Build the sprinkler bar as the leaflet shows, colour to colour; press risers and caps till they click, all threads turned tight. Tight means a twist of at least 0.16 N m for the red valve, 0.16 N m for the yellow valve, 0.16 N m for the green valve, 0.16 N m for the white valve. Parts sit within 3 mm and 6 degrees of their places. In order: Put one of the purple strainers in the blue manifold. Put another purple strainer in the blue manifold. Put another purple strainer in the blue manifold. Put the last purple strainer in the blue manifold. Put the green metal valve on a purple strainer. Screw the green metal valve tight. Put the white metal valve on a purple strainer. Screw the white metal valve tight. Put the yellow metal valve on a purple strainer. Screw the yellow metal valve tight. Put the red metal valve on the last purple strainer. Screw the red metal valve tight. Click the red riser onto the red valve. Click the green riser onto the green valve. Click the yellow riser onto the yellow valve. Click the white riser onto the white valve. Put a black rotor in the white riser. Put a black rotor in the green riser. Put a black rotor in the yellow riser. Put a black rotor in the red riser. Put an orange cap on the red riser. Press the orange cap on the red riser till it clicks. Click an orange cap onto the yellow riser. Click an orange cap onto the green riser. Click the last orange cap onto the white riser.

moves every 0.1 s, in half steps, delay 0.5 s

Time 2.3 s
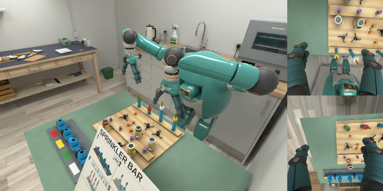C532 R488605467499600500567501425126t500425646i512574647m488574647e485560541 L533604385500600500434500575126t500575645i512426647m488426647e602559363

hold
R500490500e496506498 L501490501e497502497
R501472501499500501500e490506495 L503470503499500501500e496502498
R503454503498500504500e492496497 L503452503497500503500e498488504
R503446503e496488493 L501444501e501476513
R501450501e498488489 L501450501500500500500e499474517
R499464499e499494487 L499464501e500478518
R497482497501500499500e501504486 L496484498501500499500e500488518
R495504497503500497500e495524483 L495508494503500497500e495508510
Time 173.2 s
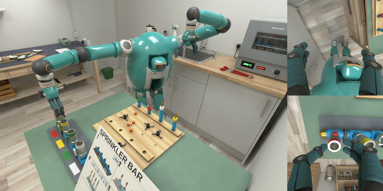C532 R396626408501600498586498449038t500472645i512527646m488527647e412576482 L577578495500600500406500467126t500575645i512426647m488426647e641538529

R500502500499402501500
R500504500500422500500
R500502500500456500500
R500502500500486500500
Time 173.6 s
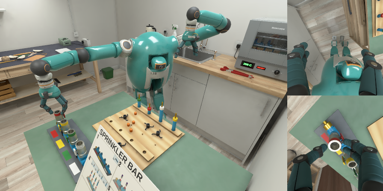C532 R396626408502600499594498533038t500472645i512527646m488527647e413576480 L577578495500600500406500467126t500575645i512426647m488426647e641538529

hold
hold
R499500501500500503500t500504500i500496500m500495500
R498498504498500504500t500505500i500495500
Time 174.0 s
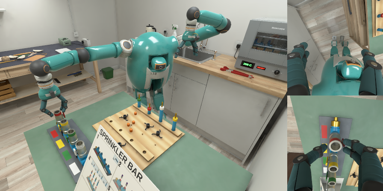C532 R396626407502600500561498579038t500472645i512527646m488527647e414576479 L577578495500600500406500467126t500575645i512426647m488426647e641538528

R498498504498500504500m500494500
Rt500505500i500495500m500494500
Rt500500501i500495500
R501500499500506500500t500502499i500499499m500498499
R500500500500530500500t500510496i500495498m500493497
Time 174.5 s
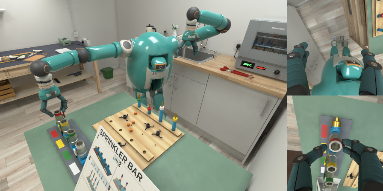C532 R396626408501600500561499580034t500474645i512525646m488525647e413576481 L577578495500600500406500467126t500575645i512426647m488426647e641538528

R500502500500558500500t500518493i500490496m500487495
R500500500501584499500t500521492i500487496m500484494
R500500500501598499500t500519492i500488496
R500500500500606500500t500520492i500487496m500483494
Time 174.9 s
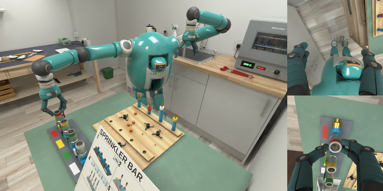C532 R396626408500600500561501579027t500476646i512520646m488520647e412575481 L577578495500600500406500467126t500575645i512426647m488426647e641538528

R500500500500608500500
R501500499500608500500
R501500499500608500500e500494500
R501500499500608500500
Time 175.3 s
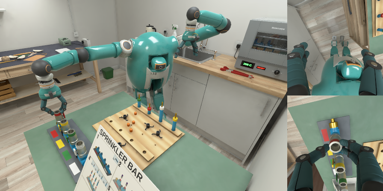C532 R396626408500600500587500549022t500479645i512518645m488519646e413576481 L577578495500600500406500467126t500575645i512426647m488426647e641538528

R500500500500606500500
R499500499500606500500
R499500499500608500500
R499500499500610500500
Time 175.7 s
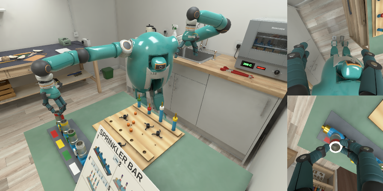C532 R396626408500600500592500461022t500480645i512518645m488519646e413576481 L577578496500600500406500467126t500575645i512426647m488426647e641538528

R499500499500608500500
R499500499500608500500
R499500499500608500500
R497500500500608500500e500494497
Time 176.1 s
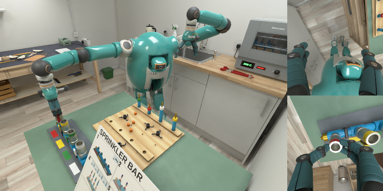C532 R396626408500600500535500406022t500480645i512518646m488519646e413576481 L577578496500600500406500467126t500575645i512426647m488426647e641538528

R497500500500608500500
R497500500500608500500
R497500500500608500500
R497500500501610499500
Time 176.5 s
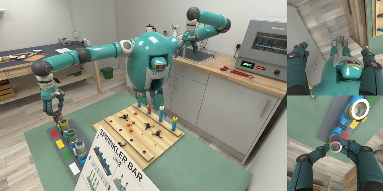C532 R396626408500600500465500406022t500479645i512518645m488519646e413577480 L577578496500600500406500467126t500575645i512426647m488426647e641538528

R497500500501610499500
R499500501500608500500
R499500501500608500500
R499500501501608499500
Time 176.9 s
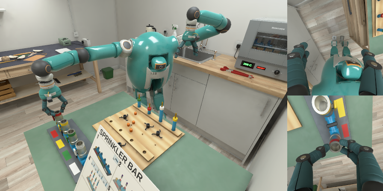C532 R396627408500600500404500471022t500479645i512518645m488519646e413577480 L577578495500600500406500467126t500575645i512426647m488426647e641538528

R499500501501604499500e500494500
R499500501501592501500
R499500501501572501500
R499500501500542500500
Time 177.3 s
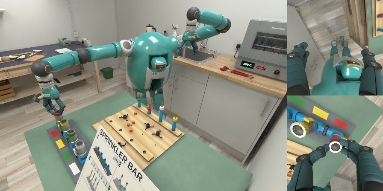C532 R396627408500600500414501551022t500479645i512518645m488519646e413577481 L577578495500600500406500467126t500575645i512426647m488426647e641538528

hold
R500500503500502500500
hold
hold
